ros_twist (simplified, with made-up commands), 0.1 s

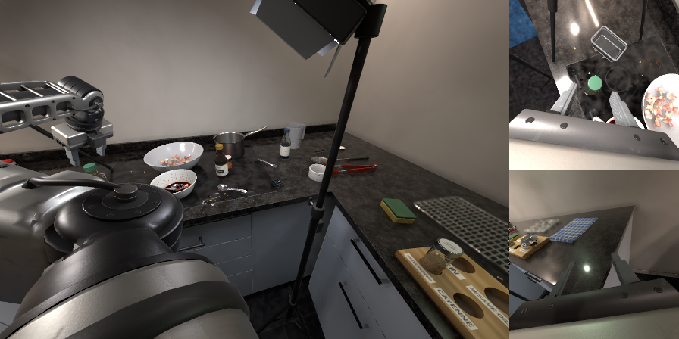R 224 -562 131, 95 5 -31, 5 -100 0, 62. L -58 734 235, -32 43 -85, 80 60 0, 60. Base. Head 55 32. Camera 91 73 473, 49 69 -53, 82 -57 0

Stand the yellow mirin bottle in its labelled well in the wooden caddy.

right_twist: {linear: {x: 0.000, y: 0.000, z: 0.000}, angular: {x: 0.00, y: 0.00, z: 0.00}}
right_gripper: {position: 0.062}
left_twist: {linear: {x: -0.011, y: 0.020, z: -0.040}, angular: {x: 0.00, y: 0.00, z: 0.00}}
left_gripper: {position: 0.060}
cmd_vel: {linear: {x: 0.000, y: 0.000}, angular: {z: 0.00}}
head: {pan: 0.00, tilt: 0.00}
